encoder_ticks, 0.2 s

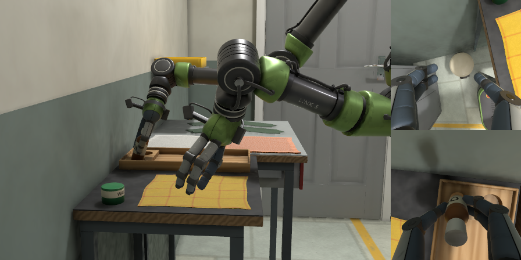R joints 1 28 65 44 -88 66, 692 -143 859, 34 9 -94, 27 -96 0, 26, tips 0 -21 144, 12 20 145, -12 23 146. L joints 21 -9 121 33 -108 58, 453 300 899, 42 16 -89, -20 -94 -27, 68, tips 0 43 145, 12 -42 146, -12 -42 146. Torso joints 658. Base. Camera 316 1102 1154, 16 -97 -19, -99 -17 -1
2060,2371,2783,2544,1048,2804,26,0,-21,144,12,20,145,-12,23,146,2281,1948,3422,2425,822,2712,68,0,43,145,12,-42,146,-12,-42,146,658,0,0,2048

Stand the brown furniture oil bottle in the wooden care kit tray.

2060,2371,2789,2545,1040,2810,11,0,-5,138,12,7,141,-12,7,141,2282,1947,3424,2426,821,2713,68,0,43,145,12,-42,146,-12,-42,146,658,0,0,2048
